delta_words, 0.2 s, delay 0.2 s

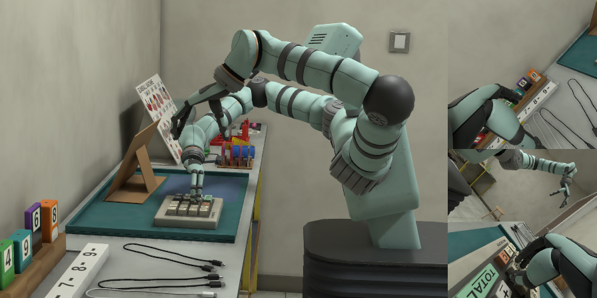R -57 556 1893, -1 91 -40, 7 -40 -91, 14, tips 13 25 105, 18 52 105, 4 51 105. L -37 300 1476, 0 100 0, 100 0 -9, 81, tips 13 10 103, 18 -89 104, 3 -90 105. Base. Camera 616, 1 22 98, 100 -3 0

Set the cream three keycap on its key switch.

R down 4 tipaway 0 close 13t500504499i500499500m500497499 L right 0 B500500500
